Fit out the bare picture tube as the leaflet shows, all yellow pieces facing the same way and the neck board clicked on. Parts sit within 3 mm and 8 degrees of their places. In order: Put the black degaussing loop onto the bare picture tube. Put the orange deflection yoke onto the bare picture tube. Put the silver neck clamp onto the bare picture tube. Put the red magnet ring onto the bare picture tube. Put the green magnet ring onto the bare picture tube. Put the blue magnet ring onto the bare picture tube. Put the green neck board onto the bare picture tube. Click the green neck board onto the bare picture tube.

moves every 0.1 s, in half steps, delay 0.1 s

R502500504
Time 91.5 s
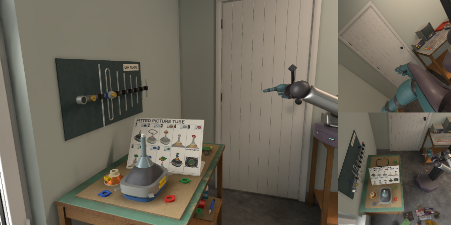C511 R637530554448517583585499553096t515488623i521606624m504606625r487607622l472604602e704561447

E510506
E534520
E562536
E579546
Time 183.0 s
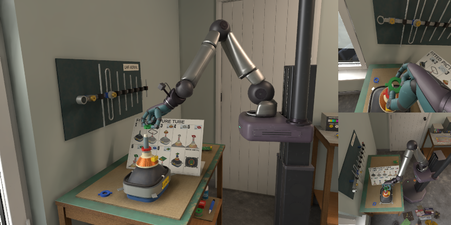C511 R474563494464586464429499570024t517520606i517573607m506545564r490543557l478541552e562457534

Rt501507499i501494499
R500504500500498500500t500504499i500496499
Ri500497499m500500501r500500501l501499501
Rm500500502r500499501
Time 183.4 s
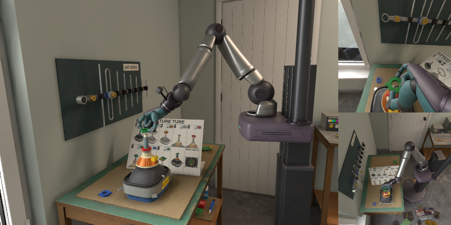C511 R472566493465585462426500567024t517520607i517573608m506545563r490543556l478542551e558459535

Rr500499502
Rl500500501
R503504503497500499500
R503510503
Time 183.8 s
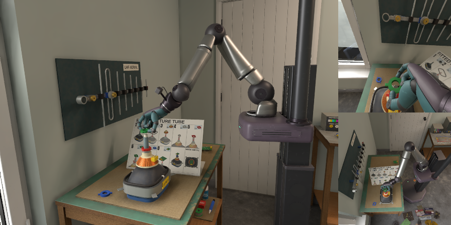C511 R472567493465586462426500567024t517520607i516574608m506545565r490542558l478541552e558459535

R501518504497500497500
R501524504
R501528502
R503530501
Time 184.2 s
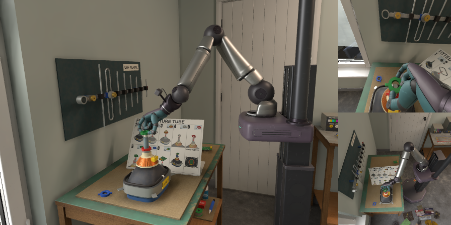C511 R472569493466586461426502567024t517520607i516574608m506545565r490542558l478541553e557461536

R503534501m500499501
R503540501
R504546501
R503548501i500496499e462542519
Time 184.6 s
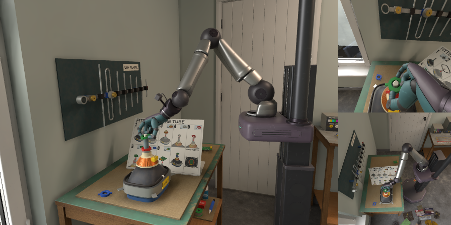C511 R472575493467586461426502567024t517520607i516573607m506544566r490542558l478541553e553464537

R501548502t501504500e462542519
R501546502
R503538501
R503530501
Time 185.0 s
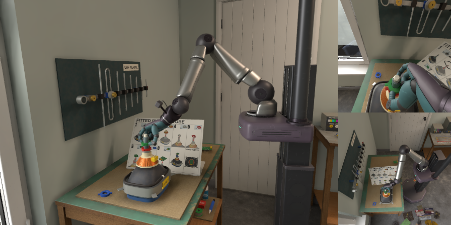C511 R472582494467586461426502567024t517519607i517573607m506544566r490542558l478541553e547470539

R503518501
hold
hold
hold
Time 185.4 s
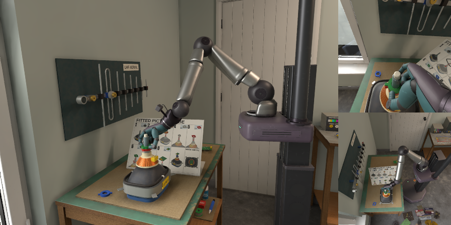C511 R472585494466586461426502567024t517520607i517573607m506544566r490542558l478541553e545473540

Rt500503499i500497499
Rt500501500i500499500
Rt500499500i500501500
Rt498497500i499503500
Rt498495501i499505501
Rt498492504i499508505m500500504r500500502l501499502
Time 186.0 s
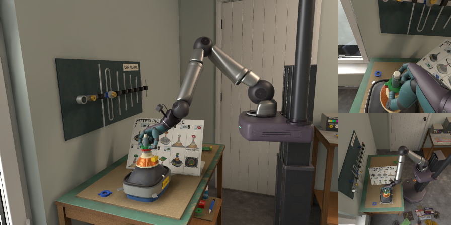C511 R472585494467586461426502567026t517518607i516575607m506544566r490542558l478541553e545473540

Rt499495504i499505505m500500506l501498503
Rm500500506r500497504l500499502
Rt500501500m500500502r500498504l500500502
R503490501t500501500m500500503r500499505l500500502
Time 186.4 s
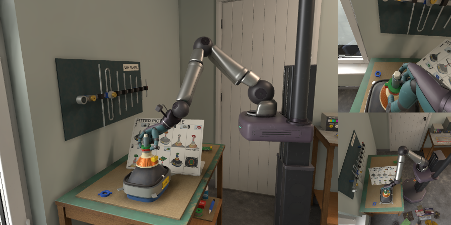C511 R472585494467586461426502567036t515511611i515581612m506544571r490541561l478539555e545473540

R506480504m500500503
R510464511m500500504l500500502
R517448520m500500502
R523422526m500500501l501500502
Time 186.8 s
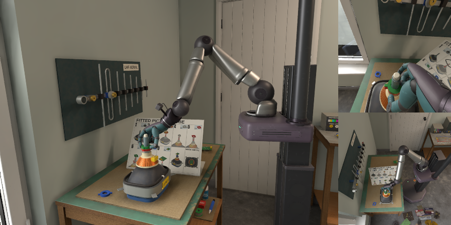C511 R472583494467586461426502567035t515512611i515581612m506543574r490540566l478540557e546471540

R529398530m500500499
R530378532
R530376532
R522404522
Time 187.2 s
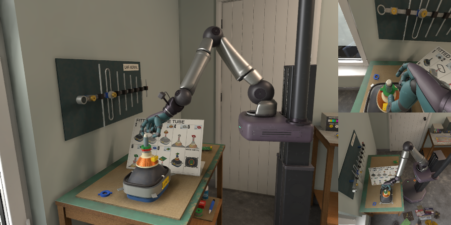C511 R475570498466586461426502567035t515512611i515581612m506544575r490540566l479539559e559460538

hold
hold
hold
R503496501
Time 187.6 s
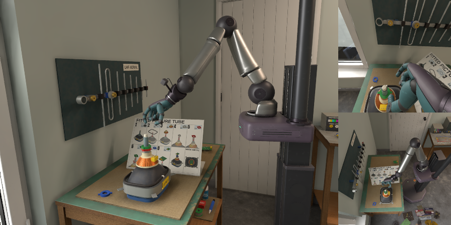C511 R478559501466586461426502567035t515512611i515581612m506543574r490540566l479539559e570452534

hold
hold
R499498498498500501500
R487496494492500503500
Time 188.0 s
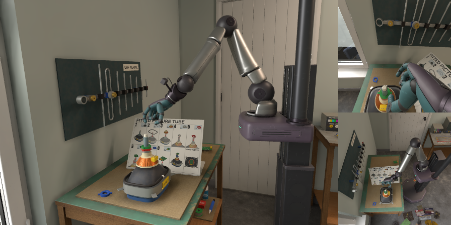C511 R478558501467586461426502567035t515512611i515581612m506543574r490540566l479539559e571451534

R468494485487498504500
R448492475478496505500e470518506
R428490467470494506500e460524501
R412488457461490504500e449528494
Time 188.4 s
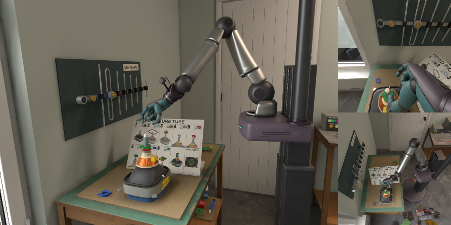C511 R474558499466583456425504566035t515512611i515581612m506543574r490540566l479539559e569453535

R401490455457488504500e438536491
R395496450456484500500e427544488
R393506451456482494500e418552483
R398518453458478487500e413560474
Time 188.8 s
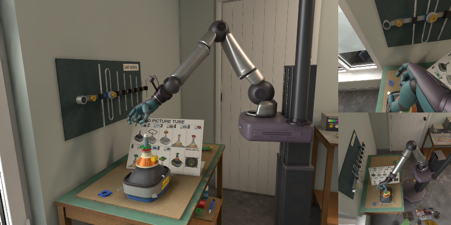C511 R460556491467571438421516560035t515512611i515581612m506543574r490540566l479539559e560457533

R410532456463476478500e410568464
R424546462471474470500e410576456
R441562467482474459500e411582447
R458576476494476451500e414586438
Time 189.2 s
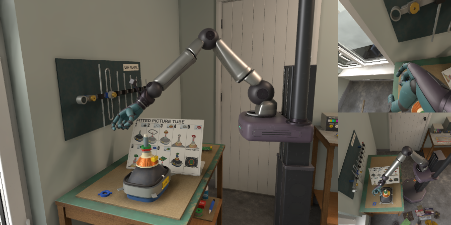C511 R445560483482559421417534545035t515512611i515581612m506543574r490540566l479539559e547467529

R476586485507480443500e421590427
R492590494520484439500e429592420
R505586503532488437500
R516580510541492440500
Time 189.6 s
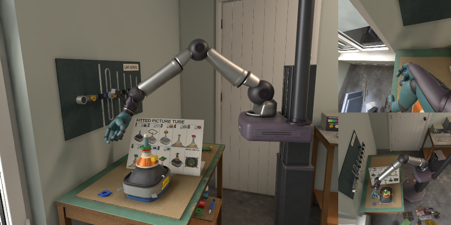C511 R440572480507560420425556535035t515512611i515581612m506543574r490540566l479539559e535480519

R521568514549498444500
R525554517555502450500
R524540515556506458500
R523526513554508465500
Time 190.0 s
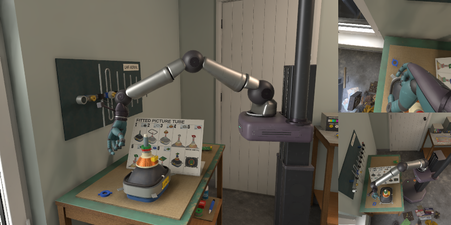C511 R443584482529570435443567547035t515512611i515581612m506543574r490540566l479539559e528493506

R520516510550510473500
R518506509544508479500
R515502506534508487500
R509498503523504492500
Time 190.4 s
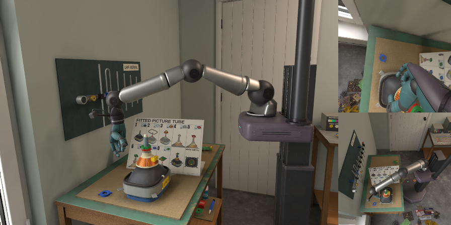C511 R447588484539580454456560567035t515512611i515581612m506543574r490540566l479539559e526502497

hold
hold
hold
hold
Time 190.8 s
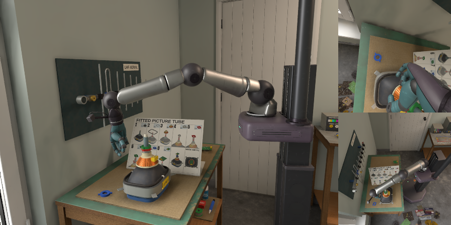C511 R447588485541582461460555573035t515512611i515581612m506543574r490540566l479539559e526505494

R504500501
R504510501e498516501
R505526503e498532501
R503546503e498552501
R503560503e498564501
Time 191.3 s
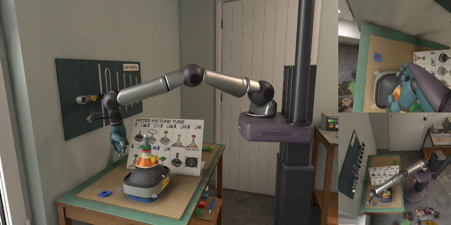C511 R448589485541583461459555573035t515512611i515581612m506543574r490540566l479539559e526507494

R503566501e496570501
R503564501e498568501
R503550501e499560503
R503532501e501542502
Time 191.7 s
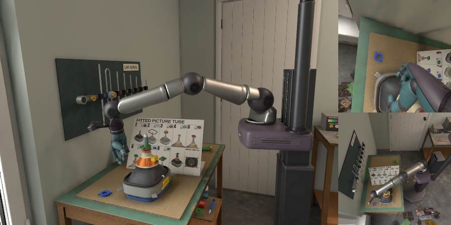C511 R448599485541582461460555573035t515512611i515581612m506543574r490540566l479539559e525516494

hold
hold
hold
hold
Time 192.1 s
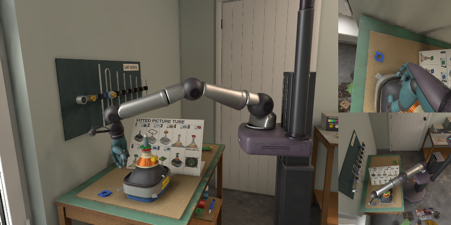C511 R448603485541583461459555573035t515512611i515581612m506543574r490540566l479539559e526520494

R507518502
R511534501
R513548500
R512548498
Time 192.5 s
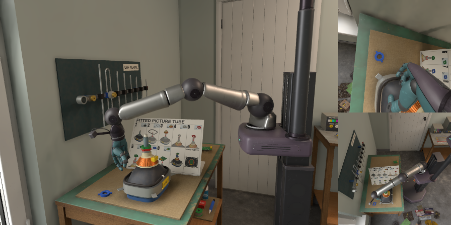C511 R448606485541582461459555573035t515512611i515581612m506543574r490540566l479539559e525521494

R510540499
R510528499
R512516498
R512508498
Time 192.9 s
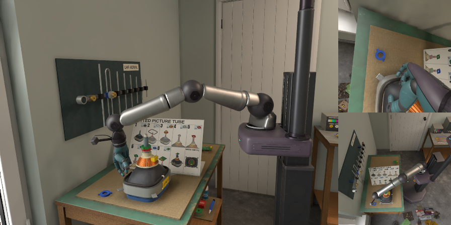C511 R449612484541582461459555573035t515512611i515581612m506543574r490540566l479539559e525523493

R514502498
R512500498
R510498499
Ri500500499
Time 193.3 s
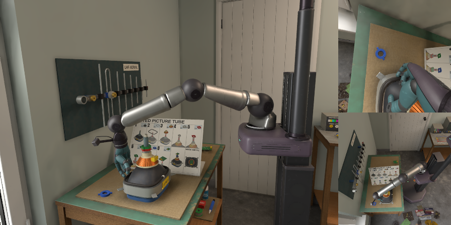C511 R451613484541583461459555573035t515512611i515581612m506543574r490540566l479539559e526521492

hold
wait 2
R497494503
R491490505501502502500
R477494508509502514500
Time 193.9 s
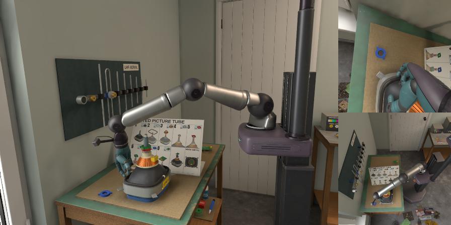C511 R451613484541582461459555573035t515512611i515581611m506543574r490540566l479539559e526521492

R466500507515504527500
R460508505521504537500
R456512502523504543500
R455516504523506545500
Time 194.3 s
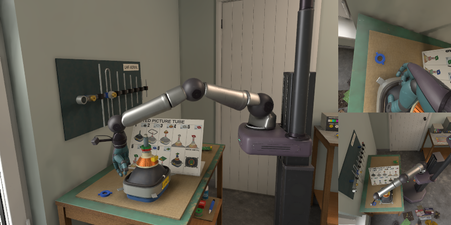C511 R446613485532588466456546577035t515512611i515581611m506543574r490540566l479539559e527520489

R454520502524506547500
R453524503524506547500
R454530502524504547500
R454534502524504547500
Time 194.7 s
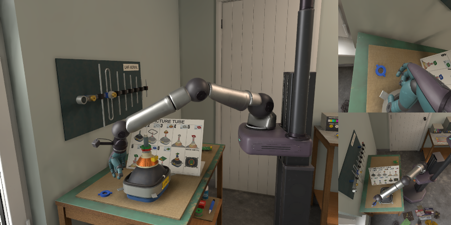C511 R438616485510597477450525583035t515512611i515581611m506543574r490540566l479539559e530521481

R456534502523504545500
R469526502517504532500
R481514500511502520500
hold
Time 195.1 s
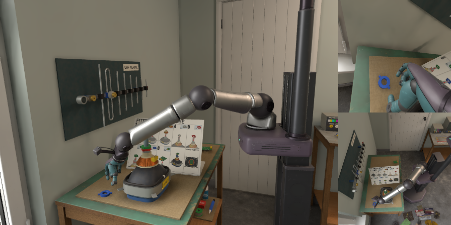C511 R431622486488599488448504586035t515512611i515581611m506543574r490540566l479539559e532528472

hold
hold
hold
R492516503
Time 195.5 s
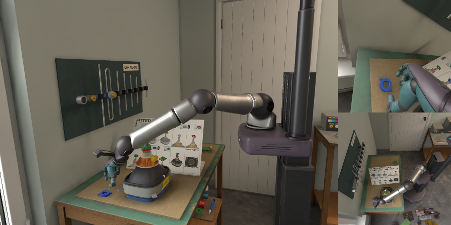C511 R429622486484598490449500586035t515512611i515581611m506543574r490540566l479539559e533531471

R484536503
R480550504
R482554504
R487550504
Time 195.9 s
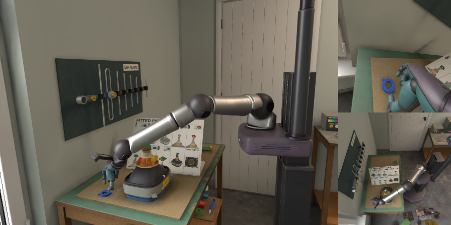C511 R427628486484598491449500586035t515512611i515581611m506543574r490540566l479539559e531535472

R492544503
R494536502499500503500
R499528503
R501518502
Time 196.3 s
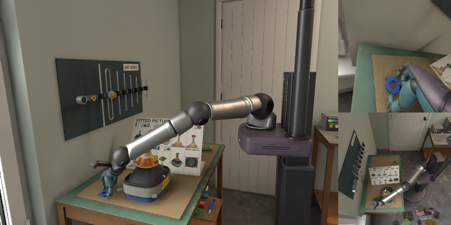C511 R425634486484598491449500586035t515512611i515581611m506543574r490540566l479539559e529543475

hold
hold
hold
Rt502505496i501494496
Rt501505499i500499500
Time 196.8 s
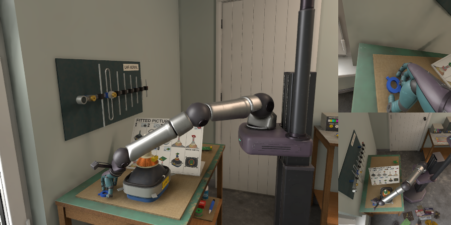C511 R425635486483598490448500586034t514513610i515581611m506543574r490540566l479539559e529545476

Rt500503500i500497500m500500499r500500499l500500499
Rt500505499i501495498m500500497r500500497l500500497
R503496503t500507499i501493497
R505472503m500500497r500500497l501500497
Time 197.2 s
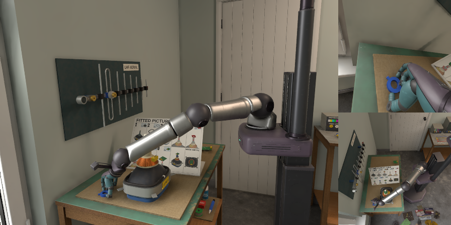C511 R425636486483598490449500586028t516516609i516576610m506544573r490540565l479540558e529545476

R507438502500496500500t501508497i501493497m500500497r500500497l501501498
R513398502500488500500m500500497l501501498
R520370504500478500500m500500497r500500497l500500498
R525354506500468500500t501505499i501496499m500500497l500500498
